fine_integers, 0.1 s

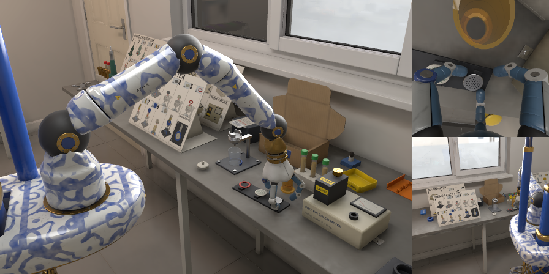R 633 -33 14, 13 -5 -99, 18 -98 7, 52, tips 0 -34 135, 29 17 135, -29 17 135. Base. Camera 96 -842 689, 31 85 -43, 93 -36 -3
63286,-3313,1448,30608,2853,1978,5181,0,-3423,13535,2913,1691,13535,-2918,1708,13544,0,0,0

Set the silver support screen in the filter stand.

63301,-3315,1467,30601,2854,1994,4439,0,-2823,13235,2513,1391,13235,-2518,1408,13244,-6,-12,-3
